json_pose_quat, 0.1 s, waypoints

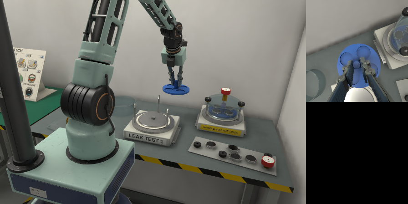R 596 -130 1056, 41 -5 -91, -12 -99 0, 20. Base. Camera -475 -323 1437, 87 25 -41, 29 -96 3
{"arm": {"position": [0.596, -0.130, 1.056], "rotation": [0.012, 0.976, -0.059, 0.209], "gripper": 0.020}, "base": [0.000, 0.000, 0.000]}

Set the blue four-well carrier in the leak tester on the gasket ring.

{"arm": {"position": [0.573, -0.125, 1.078], "rotation": [0.012, 0.977, -0.059, 0.207], "gripper": 0.009}}
